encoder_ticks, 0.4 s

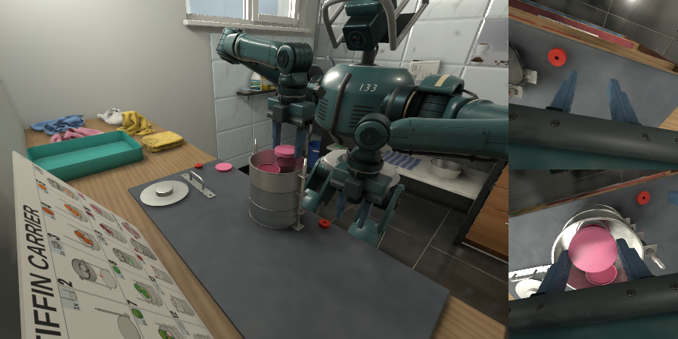R joints 118 15 -98 101 -63 85 -98, 375 2 197, 0 0 -100, -1 100 0, 63. L joints 103 54 -104 128 -86 83 -102, 350 190 77, 0 0 -100, -9 100 0, 42. Torso joints 346. Base. Camera 815 368 433, -59 -66 -47, -75 66 1
3395,2223,931,3200,1330,3016,935,63,3222,2663,866,3507,1071,2991,891,42,346,0,0,2048

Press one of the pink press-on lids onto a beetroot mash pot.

3377,2224,920,3209,1318,3002,939,53,3222,2663,867,3507,1071,2991,891,42,346,0,0,2048
